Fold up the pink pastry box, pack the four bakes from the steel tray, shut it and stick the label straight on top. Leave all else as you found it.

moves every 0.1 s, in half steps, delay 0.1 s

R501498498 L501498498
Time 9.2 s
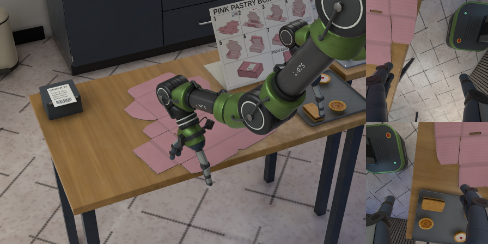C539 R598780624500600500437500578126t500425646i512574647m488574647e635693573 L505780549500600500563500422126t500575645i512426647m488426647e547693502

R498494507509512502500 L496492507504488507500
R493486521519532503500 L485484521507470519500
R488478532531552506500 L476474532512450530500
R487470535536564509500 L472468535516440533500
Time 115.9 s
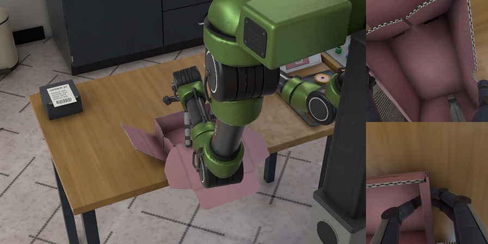C539 R533799627500600504592499540003t500491642i512511645m488512644e600736562 L506790607505600498504502600126t500601628i512396628m488400630e521740506

Li500510508
Lt500505496
hold
Lt500503497
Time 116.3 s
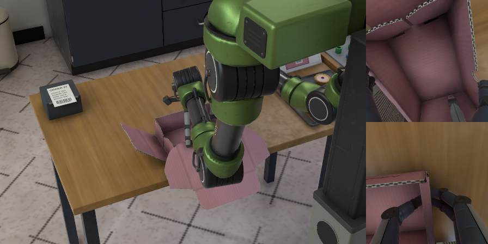C539 R533799627500600504592498540003t500491642i512511645m488512644e600736563 L507790607505600498504502600126t500603626i512397628m488400630e521740506

Lt500498501i500511508
L501500502t500497502
L501484502t500498501
L502470499i500511508
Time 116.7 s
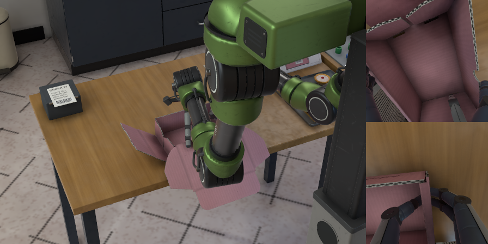C539 R533799627500600504592498540003t500491642i512511645m488512644e600736563 L507790607505600498504502600126t500603627i512397628m488400630e521740506

L502458499
L502460499
L500474500t500504497i500503502
Li500494495
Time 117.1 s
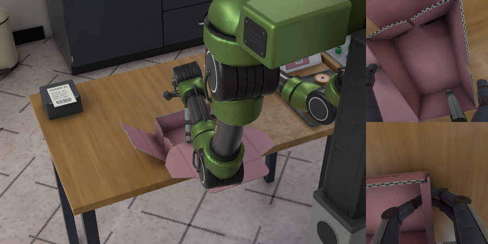C539 R533799627500600504592498540003t500491642i512512645m488512644e600736563 L507785607505600500504500600126t500599629i512406635m488400630e521740505

Lt500503498i500491494
Rt500513495i500480490m500484493 Li500492494
hold
L497494497501504502500t500492505i500508504m500508504
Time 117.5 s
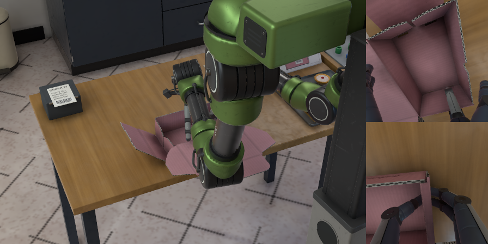C539 R533799627500600504592498540003t500491642i512511645m488512645e600736562 L507783607505600500504500600126t500603627i512399630m488400630e521740505

L491484490498516509500t500487509i500513508m500513508
L483470482497530518500i500513508m500513508
L476460475496542524500t500488508i500512508m500512508
L473456472495548528500t500487509i500512508m500512508
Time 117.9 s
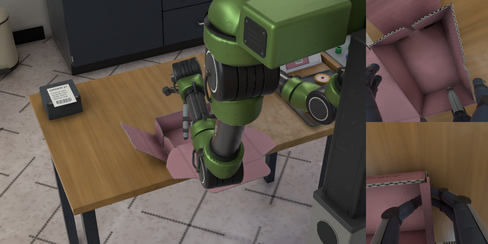C539 R533799627500600504592498540003t500491642i512511645m488512645e600736563 L505781606501600499512501599126t500593634i512409636m488410636e521740505

L478458473495552528500t500488508i500511507m500511507
L485462477497554528500t500489507i500511506m500511506
L499470482499554527500t500488504i500511504m500511503
L512476484503558526500t500493502i500502501m500502501
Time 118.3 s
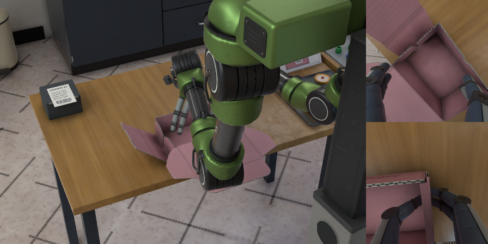C539 R533799627500600504592498540003t500491642i512511645m488512645e600736563 L501774601484599499540507591126t500579643i512422644m488423645e521740504

L524480481504562528500t500488504i500509504m500509503
L533484478506564527500t500497501i500503501m500502501
L539486477505562526500t500488503i500512503m500511503
L542490478503552520500t500479503i500518503m500518503
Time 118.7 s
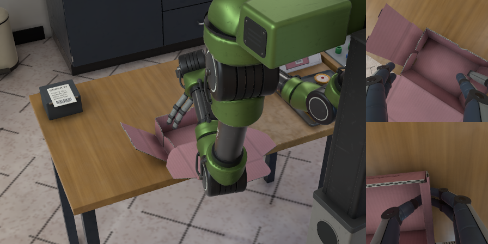C539 R533799627500600504592498540003t500491642i512511645m488512645e600736563 L504770599470595510568514572120t500568647i512430648m488431648e523742499

L541492484504538513500t500503498i500498499m500498499
L542498493502524508500t500509497i500494498m500494498
L547504505m500490497
L554512516501504502500
